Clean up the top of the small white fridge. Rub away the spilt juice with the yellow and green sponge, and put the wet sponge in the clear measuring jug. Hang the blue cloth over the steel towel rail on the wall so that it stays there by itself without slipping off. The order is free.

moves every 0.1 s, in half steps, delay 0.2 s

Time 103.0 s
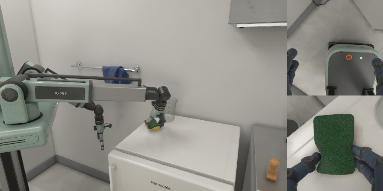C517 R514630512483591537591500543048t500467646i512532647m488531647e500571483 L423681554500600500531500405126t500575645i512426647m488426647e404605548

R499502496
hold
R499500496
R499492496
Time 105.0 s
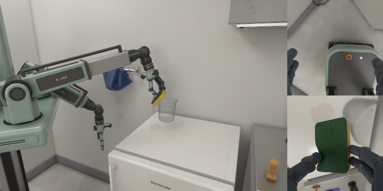C517 R521580522539591490554486583048t500466646i512531647m488531647e477530514 L423681554500600500531500405126t500575645i512426647m488426647e404605548

R546492572484486479500
R547506576485488481500
R545508576487488483500
R536508568488490486500
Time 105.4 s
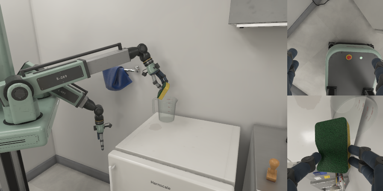C517 R528574533554583484544489589048t500466646i512531647m488531647e476528526 L423681554500600500531500405126t500575645i512426647m488426647e404605548

R527506554492490488500
R514504533
hold
R502498502500500498500
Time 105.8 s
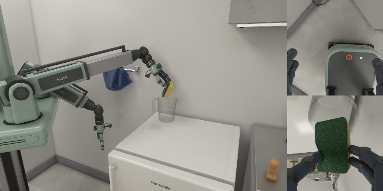C517 R535575545561577482538491592048t500466646i512531647m488531647e478532539 L423681554500600500531500405126t500575645i512426647m488426647e404605548

hold
R500498498
hold
hold
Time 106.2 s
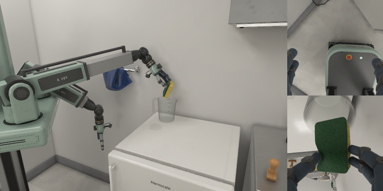C517 R535576546562576482537491592048t500466646i512531647m488531647e478533541 L423681554500600500531500405126t500575645i512426647m488426647e404605548

hold
R501500496
hold
hold
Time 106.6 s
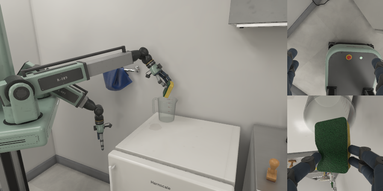C517 R535576546562576482537491592048t500466646i512531647m488531647e478533540 L423681554500600500531500405126t500575645i512426647m488426647e404605548

hold
R500506500
R502518500
R502536500
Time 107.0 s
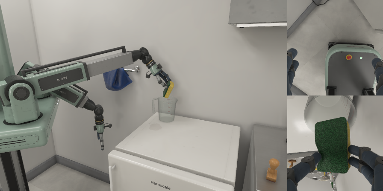C517 R535576545562576482537491592048t500466646i512531647m488531647e478533540 L423681554500600500531500405126t500575645i512426647m488426647e404605548

R502552498
R502562498
R502564498
R502558500
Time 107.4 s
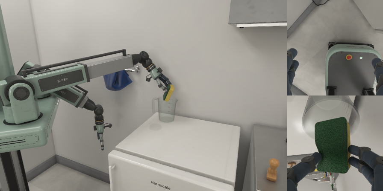C517 R536583545562576482537491592048t500466646i512531647m488531647e479538540 L423681554500600500531500405126t500575645i512426647m488426647e404605548

R502550500
R500540500
R500530498
R500518498t500501499i500501499m500500499
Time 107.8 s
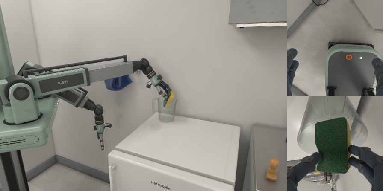C517 R536593545562576482537491592048t500466646i512531647m488531647e479547540 L423681554500600500531500405126t500575645i512426647m488426647e404605548

R500510500t500496500i500506500m500505500
Rt500493499i500509499m500508499
Rt500494500i500508500m500507500
Rt500495499m500505499
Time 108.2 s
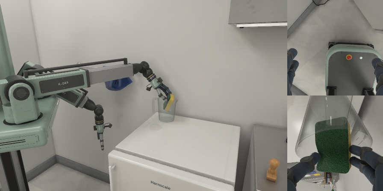C517 R536597545562576482537491592057t500462646i512535647m488536647e479551540 L423681554500600500531500405126t500575645i512426647m488426647e404605548

Rt500498500i500502500
Rm500501500
Rt500501500
Rm500499500
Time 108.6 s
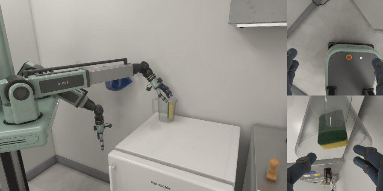C517 R536597545562576482537491592066t500458645i512540647m488541646e479551540 L423681554500600500531500405126t500575645i512426647m488426647e404605548

hold
hold
hold
hold
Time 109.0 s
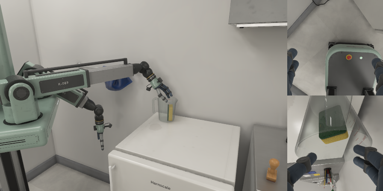C517 R536597545562576482537491592065t500459645i512540647m488540646e479551540 L423681554500600500531500405126t500575645i512426647m488426647e404605548

hold
hold
hold
R498488500
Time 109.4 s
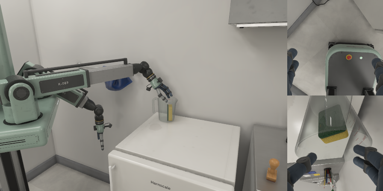C517 R536597545562576482537491592065t500459645i512540647m488540646e479551540 L423681554500600500531500405126t500575645i512426647m488426647e404605548

R498478500
R496460497
R493446493t500494500i500506500m500506500
R479432482502500498500t500482500i500518500m500518500
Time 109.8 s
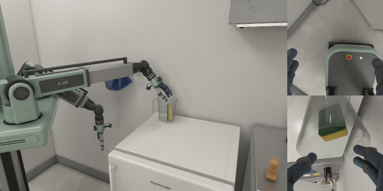C517 R536595545562576482537491592065t500459645i512540647m488540646e479550540 L423681554500600500531500405126t500575645i512426647m488426647e404605548

R463428469503500494500t500470500i500529500m500529500
R446428453505500493500t500473500i500524501m500523501
R433434445508500491500i500515499m500515500
R433442445508500491500t500492499i500508499m500508499
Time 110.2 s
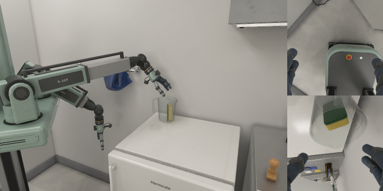C517 R531583542564575483537489592108t500436646i512561648m488562647e475541537 L423681554500600500531500405126t500575645i512426647m488426647e404605548

R444454451505500493500m500505499
R464470467t500499500
R479484482i500501500
R491492492
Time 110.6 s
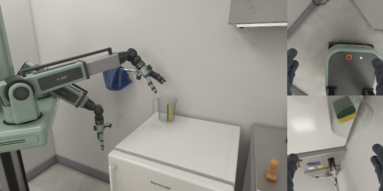C517 R520574533567573487536483592126t500424645i512573647m488573647e462534526 L423681554500600500531500405126t500575645i512426647m488426647e404605548

R496496497500500498500
hold
hold
hold
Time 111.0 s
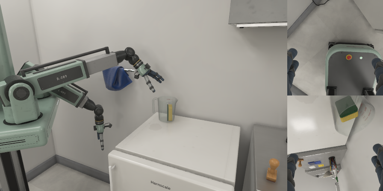C517 R519572531568572487536483592126t500424646i512574647m488574646e459532523 L423681554500600500531500405126t500575645i512426647m488426647e404605548

hold
hold
hold
hold
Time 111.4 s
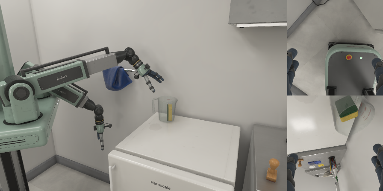C517 R519572531568572487536483592126t500424646i512574647m488574646e458533523 L423681554500600500531500405126t500575645i512426647m488426647e404605548

hold
hold
hold
hold
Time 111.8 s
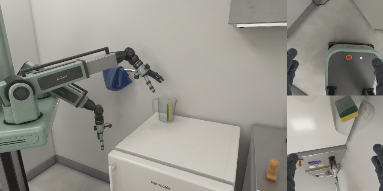C517 R519572531568572487536483592126t500424646i512574647m488574646e458533523 L423681554500600500531500405126t500575645i512426647m488426647e404605548

hold
hold
hold
hold
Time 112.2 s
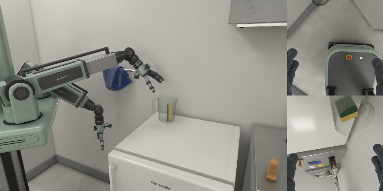C517 R519572531568572487536483592126t500424646i512574647m488574646e458533523 L423681554500600500531500405126t500575645i512426647m488426647e404605548

hold
hold
hold
hold
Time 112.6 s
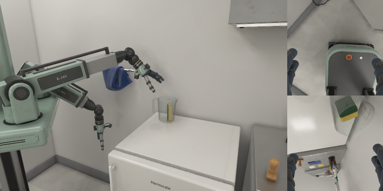C517 R519572531568572487536483592126t500424646i512574647m488574646e458533523 L423681554500600500531500405126t500575645i512426647m488426647e404605548

done
